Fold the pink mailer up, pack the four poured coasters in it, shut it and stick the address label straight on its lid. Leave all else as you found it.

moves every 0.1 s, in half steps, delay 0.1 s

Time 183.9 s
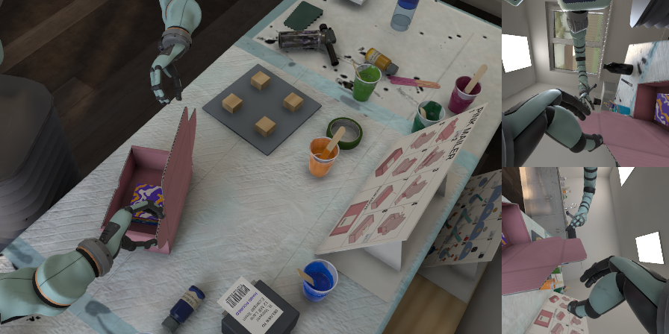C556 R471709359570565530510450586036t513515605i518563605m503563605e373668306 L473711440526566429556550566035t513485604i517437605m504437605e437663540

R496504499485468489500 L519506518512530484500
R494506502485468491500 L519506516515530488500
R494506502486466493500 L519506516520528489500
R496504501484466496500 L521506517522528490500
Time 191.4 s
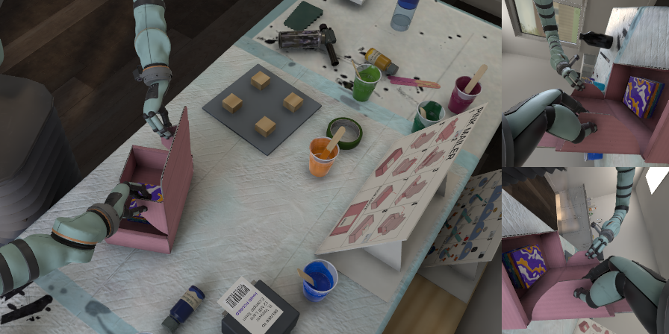C556 R461729382556579524502470595000t515535603i517545605m503544604e385671309 L470729429545579459531530590000t514467603i517457604m502458603e443666531

hold
Rt501528484m500495497e512492505
Re518476508
R500498506e521470509 Lt500472484i499523486
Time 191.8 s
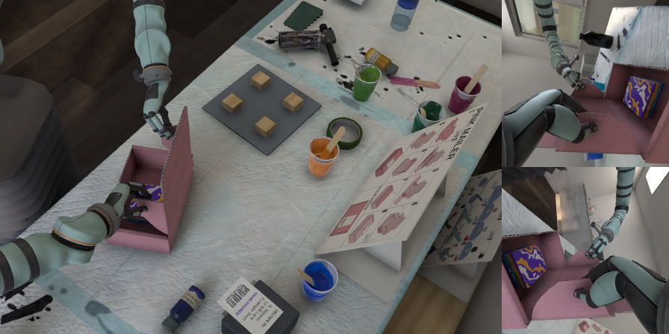C556 R461729382556579524502470595000t515535603i517545605m503544604e385669310 L470729429545579459531530590000t514467603i517457604m502458603e443666531

R500498506e521474511 L497498497
Re522474513
Re520472511
Re525470516
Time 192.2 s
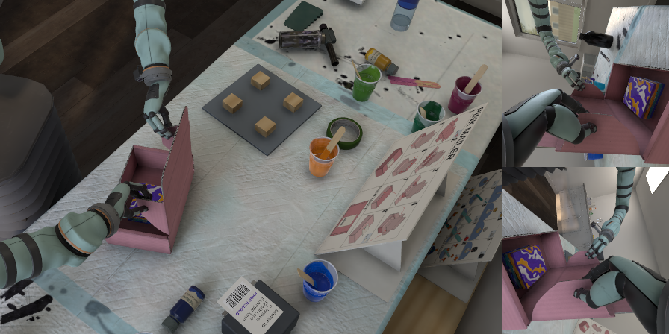C556 R462729382556579524502470595000t515535603i517545605m503544604e389662312 L470729429545579459531530590000t514467603i517457604m502458603e443666531

Re525470516
Re528466520
Re534460526
Rt500528484i499476486e529464525 Le499504498
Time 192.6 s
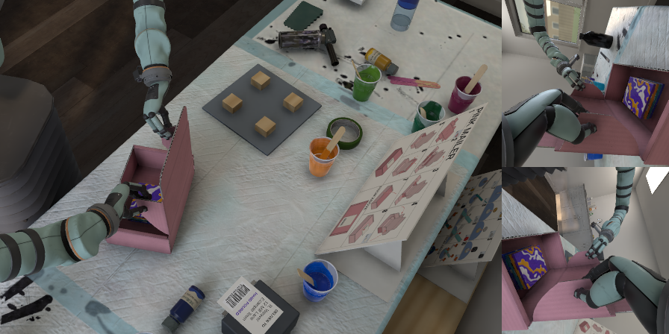C556 R461729382556579524502470595000t515535603i517545605m503544604e393655315 L470729429545579459531530590000t513467603i517457604m502458603e443667531

hold
hold
L497494495t500472485
hold
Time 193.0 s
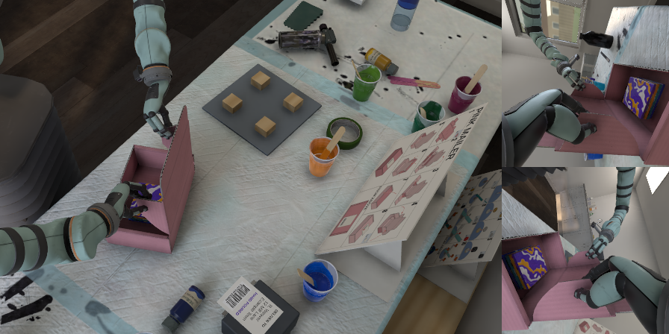C556 R461729382556580524502470595000t514535603i517545605m503544604e395650317 L470729429545579458531530590000t513468603i517457604m502458603e443667531

R497496505501498498500 L493498496
R488502509500498492500 L485504500498504494500
R479510514500498485500 L476510504497504488500
R469518514500498484500 L468518504494504485500
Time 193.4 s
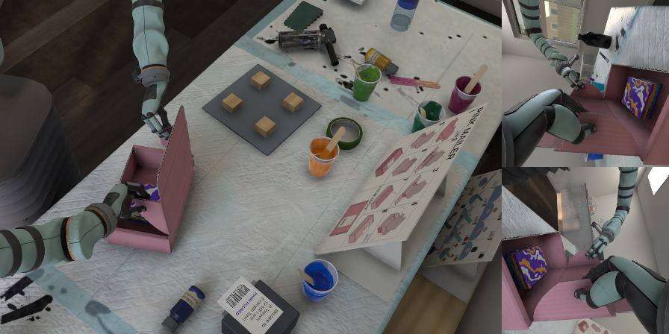C556 R460730383558578523501471596000t514535603i517545605m503544604e394652316 L469730429547578458532529590000t513467603i517457604m502458603e443667531

R464526513499498482500t500528484i498476485m501496498 L462526504494504483500
R462532514499496480500 L460532506495504483500t500472485i499524485m502507496
R464538511499496480500 L462538506495506483500
R467542509497494480500e473566491 L469542506495506483500
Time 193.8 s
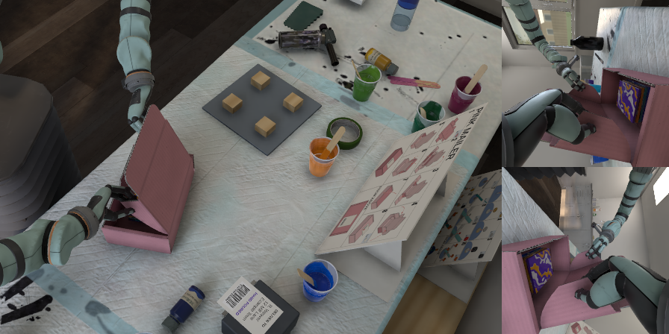C556 R453736384568570521497473596000t513535603i518545605m503544604e385666310 L461736431557570456537527589000t512467603i517457604m502459603e439678536

R471544508495494481500e483554496 L472544505497506482500
R479542507495494483500e490546501 L479544506497506482500
R485538506496494486500e495538503 L485538504498508486500
R491524504498494492500e501522504 L491526504500506492500
